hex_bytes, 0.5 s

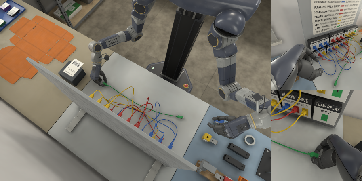R -232 1036 480, 38 89 -25, -53 -1 -85, 2, tips 15 35 124, 16 60 125, 7 44 65, -9 40 58, -22 41 52. L 320 784 170, -50 79 35, 73 16 67, 11, tips 15 -28 124, 15 -65 125, 7 -43 74, -10 -40 66, -21 -39 59. Base. Camera 1056, -2 92 38, 100 3 0

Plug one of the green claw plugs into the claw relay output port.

7E73A08087F57F6815FFF8098667D78117917D080180E7F07F58177EF7FE8077F27F38057FB800800800E28800800800800800800800800800800800800800800800800800800
